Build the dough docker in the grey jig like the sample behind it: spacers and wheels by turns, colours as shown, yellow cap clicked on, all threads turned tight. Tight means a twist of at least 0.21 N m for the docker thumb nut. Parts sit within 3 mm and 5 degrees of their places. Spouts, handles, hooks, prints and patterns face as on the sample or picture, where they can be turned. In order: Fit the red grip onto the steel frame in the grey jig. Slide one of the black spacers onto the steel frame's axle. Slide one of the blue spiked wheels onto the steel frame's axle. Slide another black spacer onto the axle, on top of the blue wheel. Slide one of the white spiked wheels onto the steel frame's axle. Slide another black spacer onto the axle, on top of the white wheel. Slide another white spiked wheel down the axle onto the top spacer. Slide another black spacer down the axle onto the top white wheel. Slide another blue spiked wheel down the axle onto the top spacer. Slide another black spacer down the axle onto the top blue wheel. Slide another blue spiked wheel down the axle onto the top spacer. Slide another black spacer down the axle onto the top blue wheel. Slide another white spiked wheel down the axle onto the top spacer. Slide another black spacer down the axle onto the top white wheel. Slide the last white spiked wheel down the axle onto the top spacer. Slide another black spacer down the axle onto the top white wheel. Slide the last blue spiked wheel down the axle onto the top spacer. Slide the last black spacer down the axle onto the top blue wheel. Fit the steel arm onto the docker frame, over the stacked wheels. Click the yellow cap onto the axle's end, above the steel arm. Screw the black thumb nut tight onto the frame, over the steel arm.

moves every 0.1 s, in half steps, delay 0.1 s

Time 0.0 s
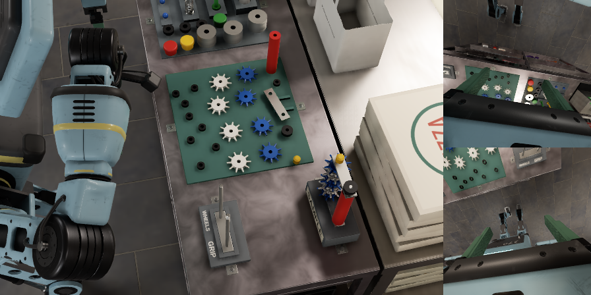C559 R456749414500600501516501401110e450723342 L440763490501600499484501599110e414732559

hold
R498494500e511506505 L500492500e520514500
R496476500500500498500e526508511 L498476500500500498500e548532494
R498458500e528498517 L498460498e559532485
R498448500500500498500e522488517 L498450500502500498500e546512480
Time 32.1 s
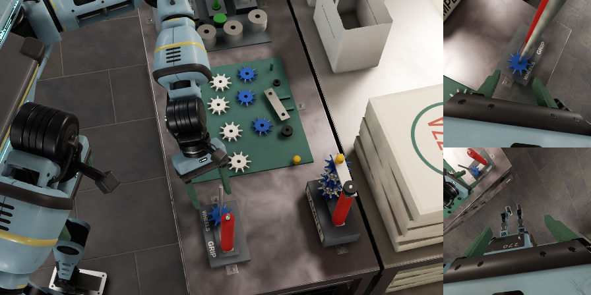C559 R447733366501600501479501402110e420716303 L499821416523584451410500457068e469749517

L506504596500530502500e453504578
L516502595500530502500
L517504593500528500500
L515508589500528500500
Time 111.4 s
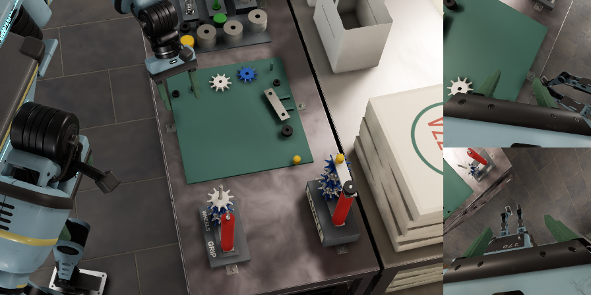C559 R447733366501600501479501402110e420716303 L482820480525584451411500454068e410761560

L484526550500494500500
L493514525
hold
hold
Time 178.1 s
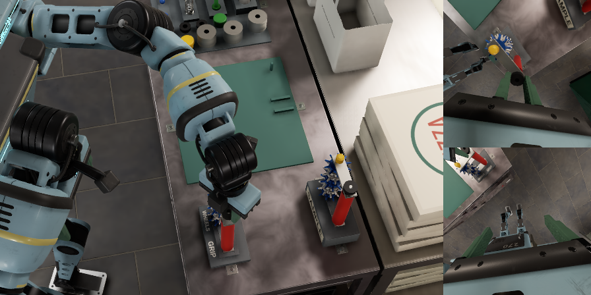C559 R446733366501600501479501402110e420716303 L509787386500600500576500435027e468725451

hold
hold
hold
hold
L500492498
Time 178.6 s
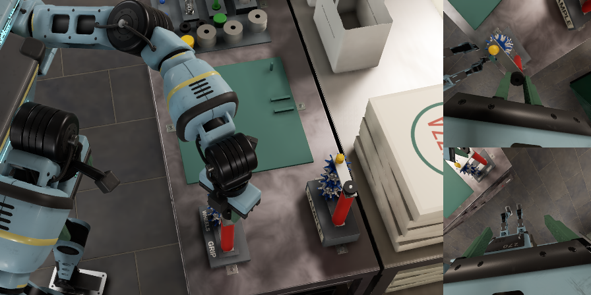C559 R447733366501600501479501402110e420716303 L509787386500600500576500435027e468725451

L498486498
L493488493
L489494489
L486498488
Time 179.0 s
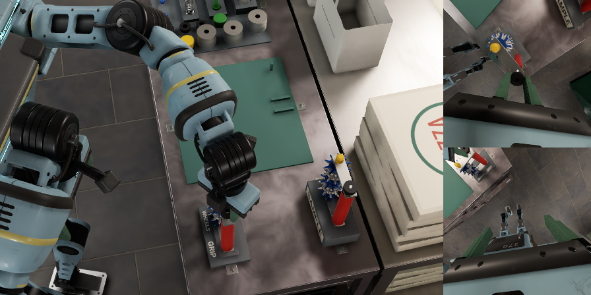C559 R447733366501600501479501402110e420716303 L508785385500600500576500435027e467724450

L488500487
L493500493
hold
hold
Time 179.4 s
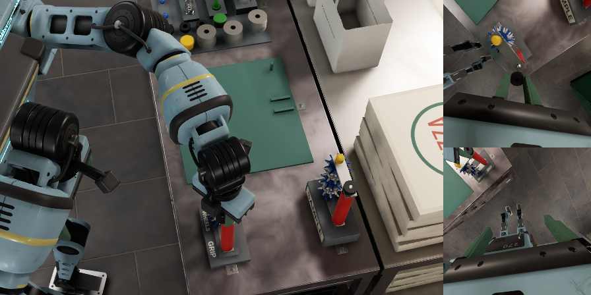C559 R447733366501600501479501402110e420716303 L506785383500600500576500435027e467724449

hold
L502500502
L505502505
L507502507
L509500509
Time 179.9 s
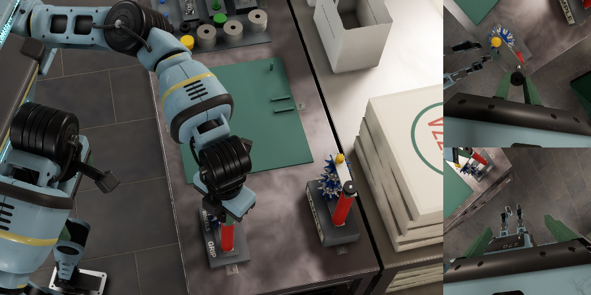C559 R447733366501600501479501402110e420716303 L507785384500600500576500435027e467724450

L509500509
L509502509
L507502507
L505504505
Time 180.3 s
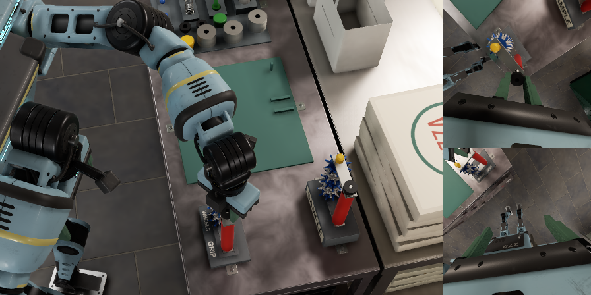C559 R447733366501600501479501402110e420716303 L509785386500600500576500435027e467724451

L502508502
L500512500
L498512498
L498512500
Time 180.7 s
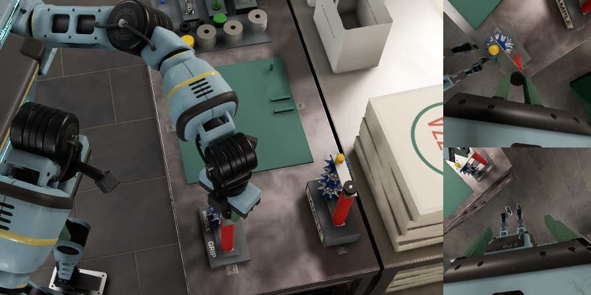C559 R447733366501600501479501402110e420716303 L509787386500600500576500435027e468725451

L500512500
L500512500
L500512500
L500512500
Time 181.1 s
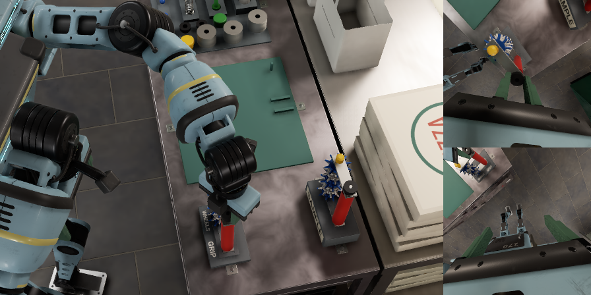C559 R447733366501600501479501402110e420716303 L509790386500600500576500435027e468726452

L500500500
hold
hold
hold
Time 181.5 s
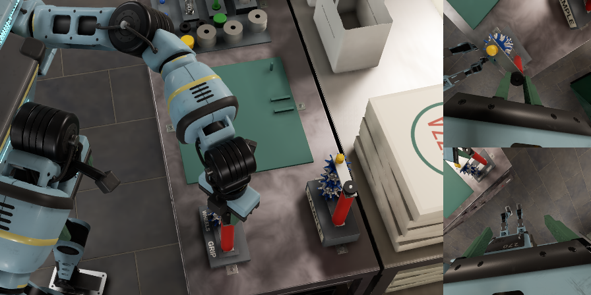C559 R447733366501600501479501402110e420716303 L509790386500600500576500435027e468726451

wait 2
L500500500500544500500
L500502500500590502500
L502502500500608502500
L500502500500610502500
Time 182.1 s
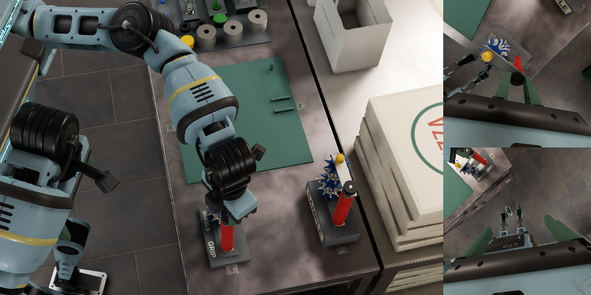C559 R447733366501600501479501402110e420716303 L509790386500600500543500410027e470729452

L500502500500610500500
L500502500498610502500
L500502500500610502500
L500502500500610502500
